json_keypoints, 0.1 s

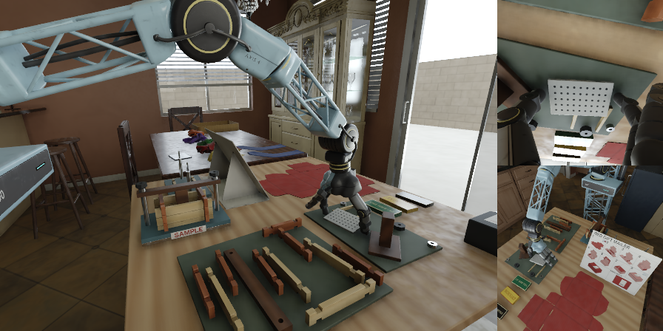R 970 -21 32, 19 3 -98, -17 99 0, 125, tips 0 -76 176, 30 123 159, 0 73 179, -30 123 159. Base. Camera 411 -573 439, 37 88 -29, 92 -40 -4
{"arm": {"points": [947.1, -24.6, 149.9, 982.3, -92.3, 32.3, 958.0, 50.8, 32.2], "thumb": [0.0, -75.5, 176.1], "index": [30.3, 122.6, 158.9], "middle": [0.0, 72.9, 178.5], "ring": [-30.3, 122.7, 158.8]}, "base": [0.0, 0.0, 0.000]}

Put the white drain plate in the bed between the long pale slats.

{"arm": {"points": [947.0, -24.0, 149.9, 982.2, -90.2, 32.3, 958.4, 50.0, 32.2], "thumb": [0.0, -71.5, 176.1], "index": [30.3, 125.0, 156.6], "middle": [0.0, 71.0, 178.5], "ring": [-30.3, 124.8, 156.9]}, "base": [0.1, 0.0, 0.000]}
